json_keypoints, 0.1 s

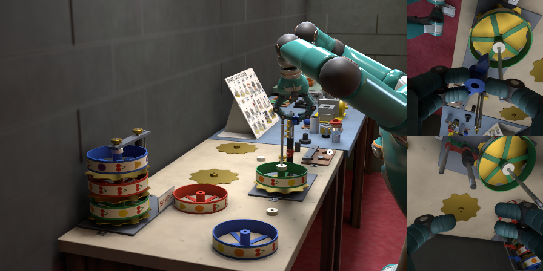R 470 12 267, 22 22 -95, -42 90 11, 40, tips 0 -29 129, 12 28 131, -12 28 131. L 401 164 246, -5 -32 -94, 97 21 -13, 15, tips 0 18 130, 12 -13 131, -12 -14 131. Base. Camera 82 1750 597, 35 -90 -24, -93 -36 -1
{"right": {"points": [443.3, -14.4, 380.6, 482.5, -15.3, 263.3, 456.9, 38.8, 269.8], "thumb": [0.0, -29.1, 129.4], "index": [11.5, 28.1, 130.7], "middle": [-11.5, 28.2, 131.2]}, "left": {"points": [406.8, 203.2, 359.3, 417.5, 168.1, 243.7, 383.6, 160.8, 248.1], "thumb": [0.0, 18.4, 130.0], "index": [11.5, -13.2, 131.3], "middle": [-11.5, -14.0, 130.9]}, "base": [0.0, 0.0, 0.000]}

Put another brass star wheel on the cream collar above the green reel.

{"right": {"points": [471.7, -51.3, 364.9, 510.2, -58.0, 247.5, 491.4, -1.0, 253.6], "thumb": [0.0, -29.1, 129.6], "index": [11.5, 28.5, 130.6], "middle": [-11.5, 28.8, 131.1]}, "left": {"points": [420.0, 156.4, 383.0, 424.1, 118.9, 268.6, 404.3, 114.2, 271.2], "thumb": [0.0, 4.4, 120.9], "index": [11.5, -0.3, 123.4], "middle": [-11.5, -2.1, 124.9]}}
